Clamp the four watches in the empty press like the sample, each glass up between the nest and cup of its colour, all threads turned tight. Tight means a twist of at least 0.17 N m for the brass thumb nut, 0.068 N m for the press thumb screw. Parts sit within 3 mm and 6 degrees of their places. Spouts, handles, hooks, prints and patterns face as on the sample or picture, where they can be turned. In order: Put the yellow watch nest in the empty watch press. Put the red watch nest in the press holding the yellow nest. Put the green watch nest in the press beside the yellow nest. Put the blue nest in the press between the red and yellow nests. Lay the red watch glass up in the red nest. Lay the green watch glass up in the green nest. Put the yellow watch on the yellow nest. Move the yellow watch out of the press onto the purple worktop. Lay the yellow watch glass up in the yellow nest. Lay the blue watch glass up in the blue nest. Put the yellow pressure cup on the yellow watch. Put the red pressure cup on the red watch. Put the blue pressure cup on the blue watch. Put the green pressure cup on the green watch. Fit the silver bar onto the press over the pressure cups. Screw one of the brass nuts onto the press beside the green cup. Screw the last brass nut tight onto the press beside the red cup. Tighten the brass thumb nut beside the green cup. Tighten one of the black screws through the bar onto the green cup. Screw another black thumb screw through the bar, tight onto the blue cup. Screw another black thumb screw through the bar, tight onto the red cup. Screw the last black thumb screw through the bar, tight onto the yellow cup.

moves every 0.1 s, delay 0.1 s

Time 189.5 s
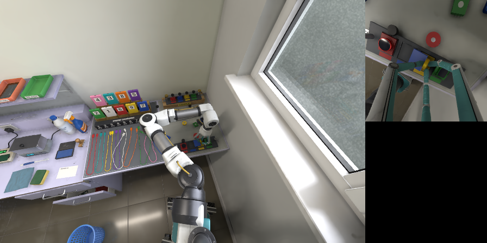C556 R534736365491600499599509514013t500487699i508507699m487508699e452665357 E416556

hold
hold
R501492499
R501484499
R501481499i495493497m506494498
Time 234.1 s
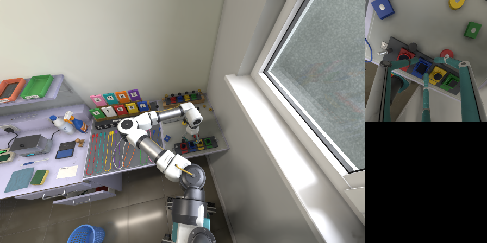C556 R515733372500600500598500519049t500470699i527516699m473516699e433650339 E416556

R477498581501504500500
R477498581501504500500
R479499575501504500500
R483503561501504500500
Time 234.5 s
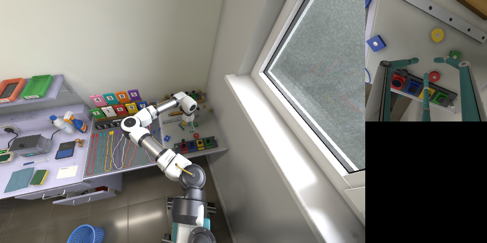C556 R507733397500600499599500515049t500470699i527516699m473516699e437652344 E416556

R488508544
R493511526502502501500
R497511512
hold
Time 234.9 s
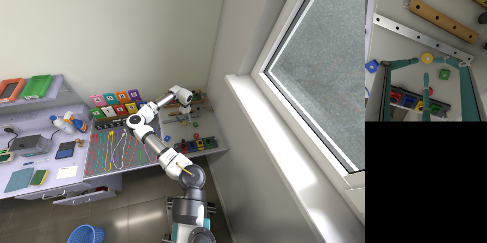C556 R503736410500600499599500512049t500470699i527516699m473516699e440654347 E416556

R500503500
hold
R500499499500500500500
R501499499
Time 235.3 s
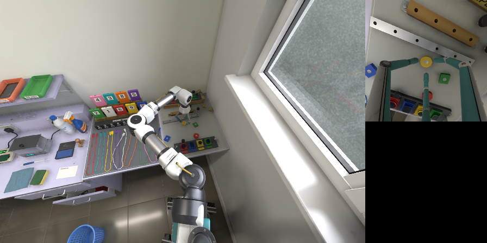C556 R503737411500600500599500511049t500470699i527516699m473516699e440654347 E416556

hold
R501500499
R501504499
R501509499
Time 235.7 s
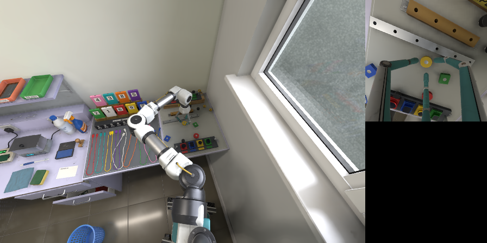C556 R503738411500600500599500511049t500470699i527516699m473516699e440654347 E416556

R501514499
R501516499
R501514499
R501511498
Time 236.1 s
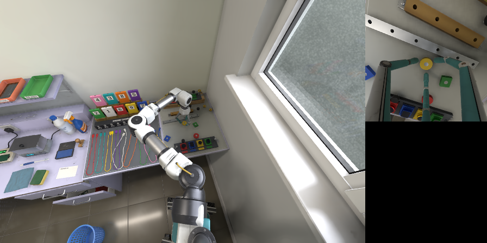C556 R503743411500600500599500511049t500470699i527516699m473516699e441657347 E416556

R501506498
hold
hold
Rt500502500i498499500m502499500
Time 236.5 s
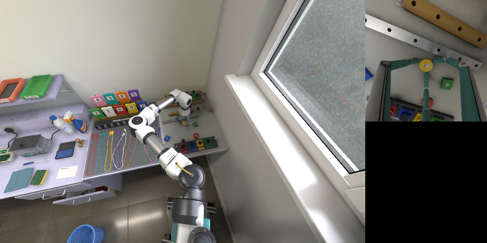C556 R503744411500600500599500511049t500470699i527516699m473516699e441658348 E416556

Rt500505500i496498500m504497500
hold
Rt500504500i496498500m504497500
Rt500504500i496497500m504498500
Rt500504500m504498500
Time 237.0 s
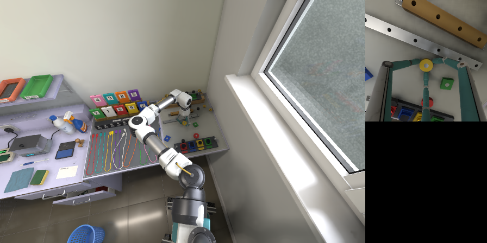C556 R503744411500600500599500511038t500475699i522513699m478512699e441658347 E416556

Rt500499500i501500500m504498500
Rt500503499i495497499m505497499
Rt500507498i490494497m508495497
Rt500506499i492496498m504497498
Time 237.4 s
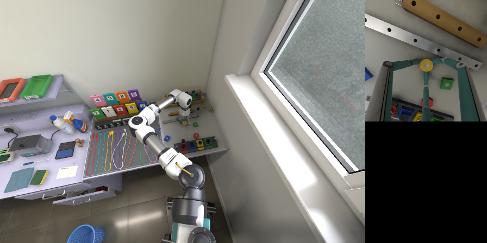C556 R503744411500600500599500511035t500476699i522512700m480511700e441658347 E416556

Rt500505499i494497498
Rm505498499
Ri494496498
Ri494495498m506497498
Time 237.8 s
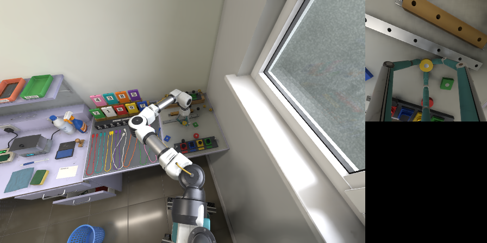C556 R503744411500600500599500511035t500477699i521513699m479512699e441658347 E416556

hold
hold
R502495497
R505489493t500505499e501494501
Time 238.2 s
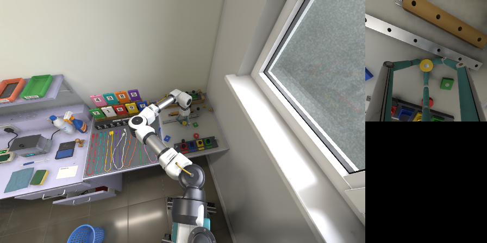C556 R503744411500600500599500511035t500477699i521512699m480511699e441657347 E416556

R511478482i493495498m506497499
R518469470
R527468456
R533472446t500506498i492495498m507496498
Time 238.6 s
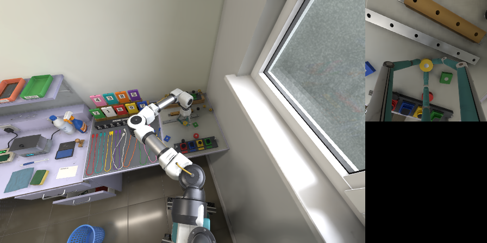C556 R506738406500600500599500511035t500477699i521512699m480512699e439653346 E416556

R536482440
R538490437
R538496436
R539498436m508495498
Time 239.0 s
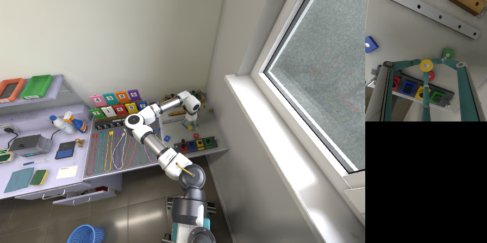C556 R517733388500600501599500511034t500477699i521513699m480512699e439651346 E416556

R537499439
R534499443
R527501455
R519503468
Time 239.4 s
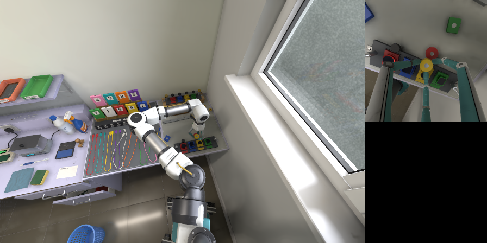C556 R528733370500600501599500511034t500477699i521513699m480511699e443651350 E416556

R512505481
R506505490
hold
hold
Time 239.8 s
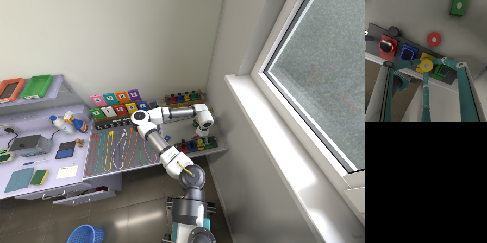C556 R532735364500600500599500511034t500477699i521513699m480511699e445652352 E416556

R501500499
Ri492494498
hold
hold
R501501499
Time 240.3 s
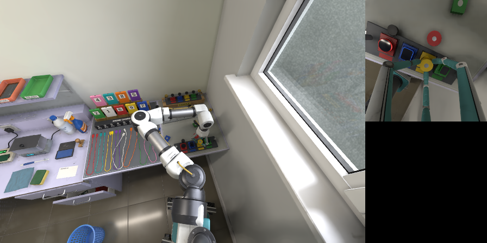C556 R532735363500600500599500511034t500477699i521512699m480511699e445652352 E416556

R501503499
R501504499
R501504499
R501503499
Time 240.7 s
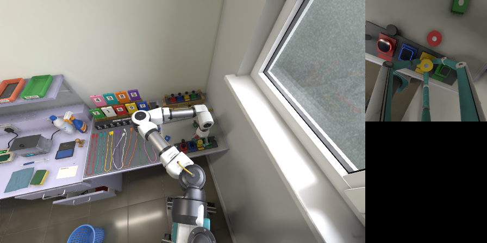C556 R532736364500600500599500511034t500477699i521512700m480511699e445652352 E416556

R501503498
hold
R500501499t500504499i493495498m505497498
R500500499t500501500i498498500m502499500
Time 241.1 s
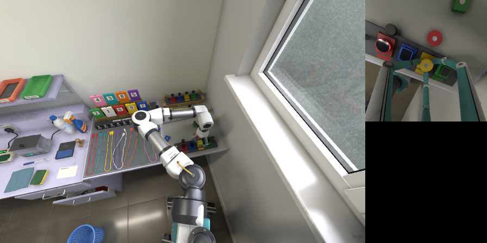C556 R532737363500600500599500511034t500477699i521512699m480511699e445653352 E416556

Rt500499500i501500500m499500500
Rt500499500i501501500m499501500
Rt500498500i502501500m498501500
Rt500498500i502501500m498501500
R501499499
Rt500499500m498501500
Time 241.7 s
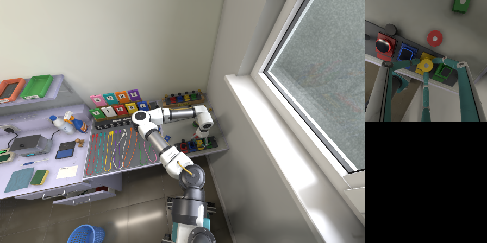C556 R532738363500600500599500511042t500473699i524514700m477513700e445653352 E416556

Rt500499500m498501500
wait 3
R501494499
R501489499
R501481499
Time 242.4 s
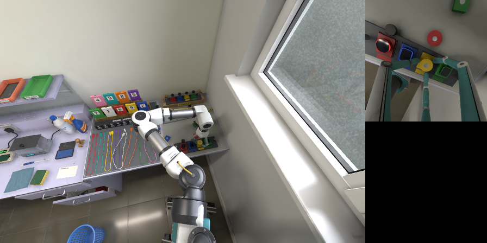C556 R532737363500600500599500511043t500472699i524514700m475514700e445652352 E416556

R500478502500497500500t500497501i502502500m498502500
R497481511500489500500t500494501i505503500m496503500
R493488523500479500500t500495500
R489495536500470500500
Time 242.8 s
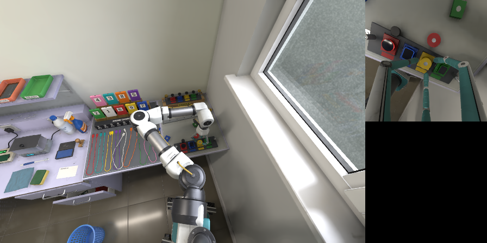C556 R531731366500600500598500520052t500467700i528516700m472516700e444651351 E416556

R486500544500465500500
R487509541500467500500
R490516532500473500500
R494519519501483500500
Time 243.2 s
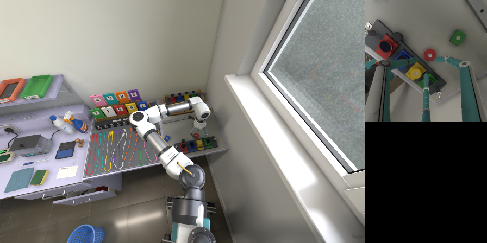C556 R527733379500600499585500553054t500467699i529517700m472517700e443652350 E416556

R498516509501491500500
hold
R500504500
hold
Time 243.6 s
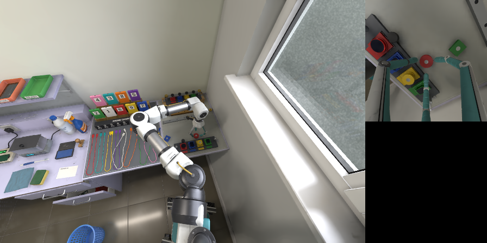C556 R526737381500600500581500559054t500467699i529517700m472517700e443653351 E416556

hold
R501499499
hold
R501500499
R501504499
R501510499
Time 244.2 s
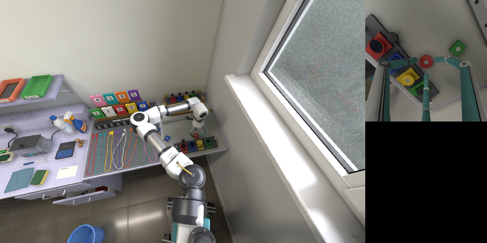C556 R526738382500600500581500559054t500467699i529517700m472517700e443653351 E416556

R501514499
R501516498
R501514498
R501511499
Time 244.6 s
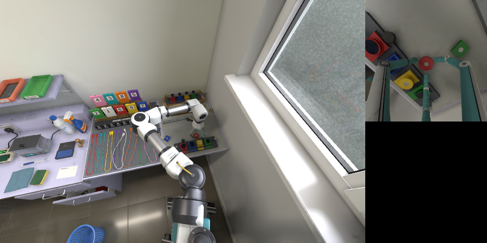C556 R526743381500600500581500559054t500467699i529517700m472517700e444655351 E416556

hold
hold
hold
Rt500503500i497498500m503498500
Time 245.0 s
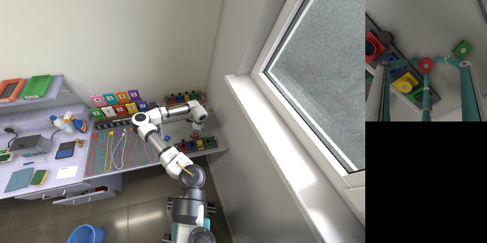C556 R526745382500600500581500559054t500467699i529517700m472517700e444655351 E416556

Rt500505500i495497500m505497500
hold
Rt500505500i495497500m505497500
Rt500505500i495497500m505497500
Rt500500501i495497500m501499500
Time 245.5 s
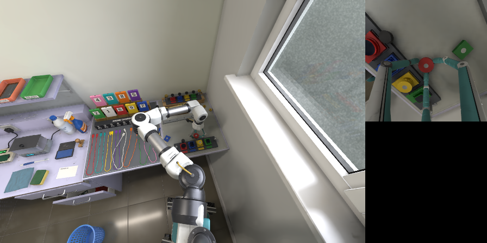C556 R526745382500600500581500559042t500473700i524514700m477514700e444655351 E416556

Rt500503499i494497498m505497498
Rt500507498i490495497m510494497
Ri493496497m509495497
Rt500505499i495497498m507497498
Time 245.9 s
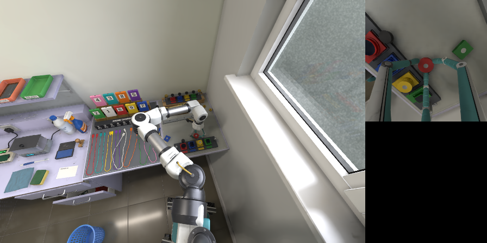C556 R526745382500600500581500559040t500473699i522513700m477513700e444655351 E416556

Rm507496498
Ri493496498
Rt500506499i492495498m508495498
Rt500507498m509494497
hold
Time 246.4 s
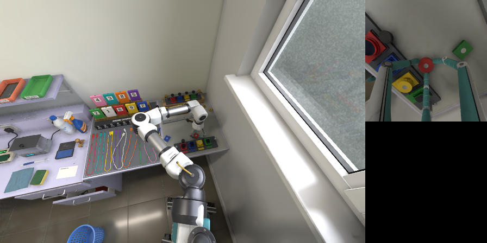C556 R526745382500600500581500559040t500473699i523513699m478513699e444655351 E416556

R501498499
R501494499i491495498
R500488498
R498476496
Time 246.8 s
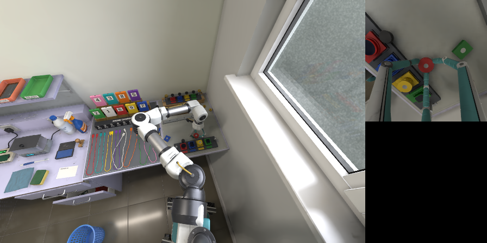C556 R526743381500600500581500559040t500473699i523513700m478513699e444655351 E416556

R494467492
R485467483
R474474472
R462485462
